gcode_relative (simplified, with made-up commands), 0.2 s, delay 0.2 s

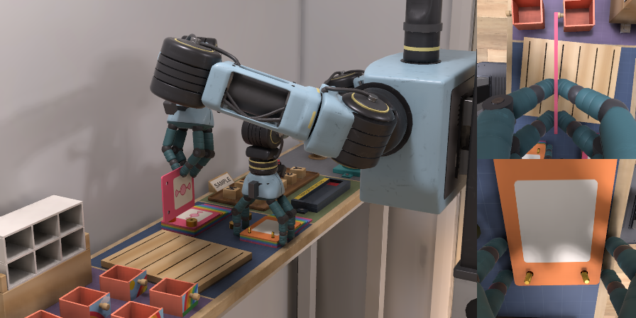R 380 -35 840, -1 -1 -100, -100 0 1, 93, tips 19 -55 131, 19 55 131, -19 55 132, -19 -54 132. L 450 148 1017, -4 30 -95, 100 4 -3, 0, tips 19 5 130, 19 -7 131, -19 -6 131, -19 6 130. Base. Camera -336 1298 1455, 48 -83 -29, -87 -50 -1

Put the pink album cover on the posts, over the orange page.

T1 G91 G1 X-0.1 Y0.5 Z26.4 A0.1 B-2.2 C4.5 S102.1
T1 M100 (middle) 0.0 1.0 0.0
T2 G91 G1 X-1.0 Y-5.8 Z4.3 A-1.3 B4.0 C9.0 S0.0
